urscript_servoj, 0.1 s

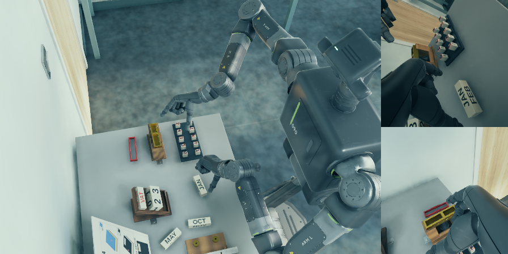R joints 8 81 -43 136 -2 -54 145, 392 -293 184, 51 49 -71, 70 -71 1, 67, tips 15 -9 124, 15 102 125, 6 43 74, -10 40 66, -22 39 59. L joints 36 16 -77 114 15 -67 -2, 322 -94 81, 41 7 -91, -15 99 0, 68, tips 15 10 124, 15 -103 124, 7 -43 74, -10 -40 66, -22 -39 60. Torso joints 387. Base. Camera 562 520 1354, -16 -54 -82, -97 23 3
servoj([0.1328, 1.4145, -0.7427, 2.3765, -0.0332, -0.9478, 2.5233]) # right
rq_move(77) # right
set_thumb([0.015, -0.009, 0.124]) # right
set_index([0.015, 0.102, 0.125]) # right
set_middle([0.006, 0.043, 0.074]) # right
set_ring([-0.010, 0.040, 0.066]) # right
set_little([-0.022, 0.039, 0.059]) # right
servoj([0.6234, 0.2830, -1.3485, 1.9835, 0.2691, -1.1643, -0.0423]) # left
rq_move(75) # left
set_thumb([0.015, 0.010, 0.124]) # left
set_index([0.015, -0.103, 0.124]) # left
set_middle([0.007, -0.043, 0.074]) # left
set_ring([-0.010, -0.040, 0.066]) # left
set_little([-0.022, -0.039, 0.060]) # left
set_torso([0.387])
set_base([0.000, 0.000, 0.0000])

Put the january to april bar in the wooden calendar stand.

rq_move(76) # right
set_thumb([0.015, -0.010, 0.124]) # right
set_index([0.015, 0.103, 0.125]) # right
set_ring([-0.010, 0.040, 0.065]) # right
set_little([-0.021, 0.039, 0.060]) # right
servoj([0.6132, 0.2857, -1.3543, 1.9583, 0.2578, -1.1341, -0.0461]) # left
rq_move(74) # left
set_little([-0.021, -0.039, 0.059]) # left
set_base([0.000, 0.000, 0.0001])
